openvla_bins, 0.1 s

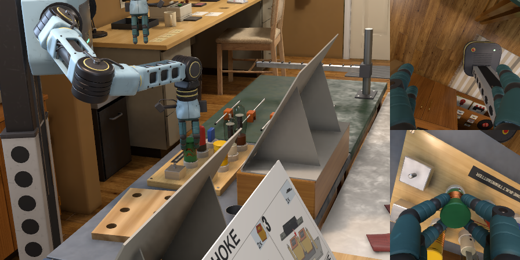R -15 37 1825, 5 94 35, -6 -34 94, 14, tips 20 -14 131, 19 16 131, -19 15 131, -19 -14 130. L -194 -339 2314, 5 94 34, 4 34 -94, 112, tips 19 66 131, 19 -66 131, -19 -66 131, -19 66 131. Base. Camera 754, -5 -94 -34

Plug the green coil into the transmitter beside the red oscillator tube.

128 129 128 128 128 128 0 129 123 130 128 135 130 128 136 131 128 122 130 128 128 128 128 128 128 255 128 128 128 128 128 128 128 128 128 128 128 128 128 128 128
